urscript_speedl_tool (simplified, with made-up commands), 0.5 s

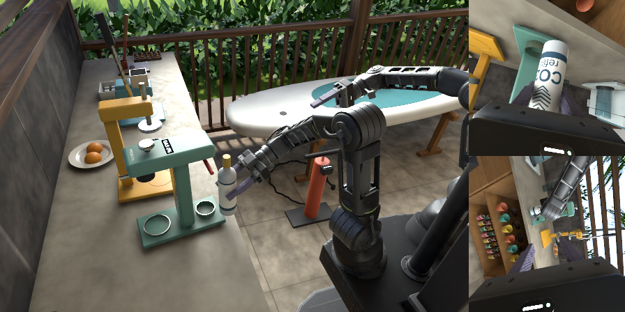R 291 578 973, -86 34 -37, -31 -94 -14, 60. L -30 711 719, -78 42 -46, 51 0 -86, 57. Camera 856, 0 62 78, 100 0 0

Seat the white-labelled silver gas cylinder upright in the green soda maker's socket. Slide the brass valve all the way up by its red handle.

right: speedl(in_tool([0.001, 0.000, -0.001, 0.00, 0.00, 0.00]), a=5)
right: rq_move(115)
left: speedl(in_tool([0.000, -0.005, -0.002, 0.00, 0.01, 0.00]), a=5)
left: rq_move(198)
